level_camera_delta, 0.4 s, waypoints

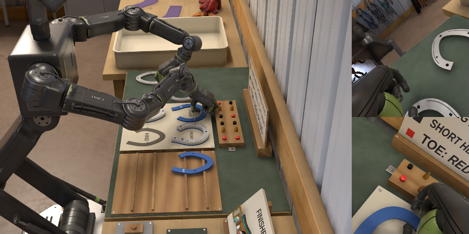R 74 1076 1697, -6 99 12, 100 6 2, 16, tips 17 25 107, 17 67 107, 6 45 63, -10 42 57, -22 41 51. L -70 1042 1878, 0 100 0, 100 0 2, 16, tips 17 -25 107, 17 -69 108, 6 -44 74, -10 -40 66, -21 -39 59. Base. Camera 1076, -2 54 84, 100 4 0

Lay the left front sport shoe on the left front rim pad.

R501473477499500500502t500499499i500502500m500499511r500498505l500499505 L501531489500500500500t500500500i500500500m500500500r500500500l500500500 B500500500
